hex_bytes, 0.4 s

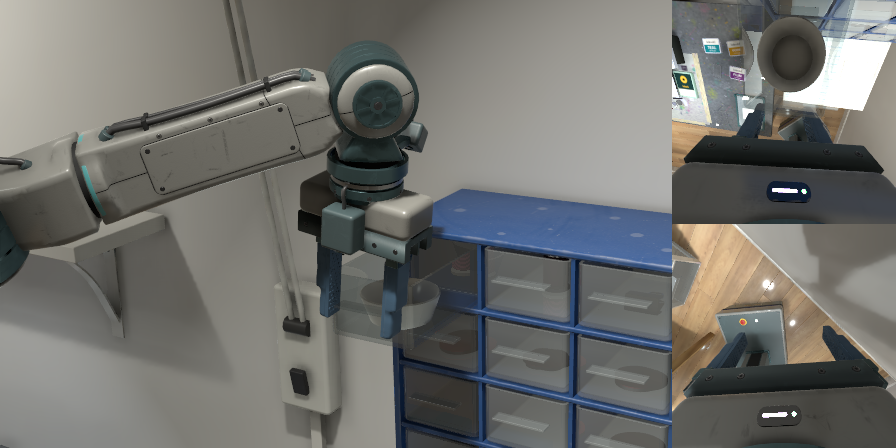R 125 818 22, 0 100 0, 19 0 -98, 110. L 5 357 907, -8 99 13, 82 14 -56, 55. Camera 1639, -1 29 96, 100 5 0

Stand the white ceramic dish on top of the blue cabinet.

7F980B8008008008000007F08047F9800800800412
